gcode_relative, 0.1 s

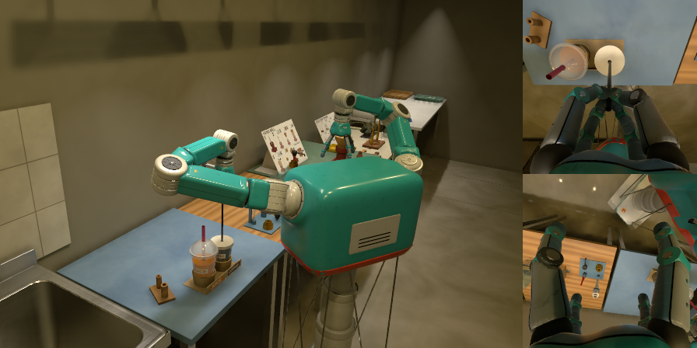R 283 -143 425, 0 0 -100, 0 100 0, 126, tips 0 -73 123, 72 0 123, 0 72 123, -72 0 123. L 307 334 301, 3 3 -100, 98 -20 2, 2, tips 0 7 123, 9 0 122, 0 -9 121, -7 0 121. Base. Camera -958 837 930, 83 -43 -37, -45 -89 4

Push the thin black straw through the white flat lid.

T2 G91 G1 X-0.6 Y1.2 Z-2.1 A0.0 B0.0 C0.0 S0.0
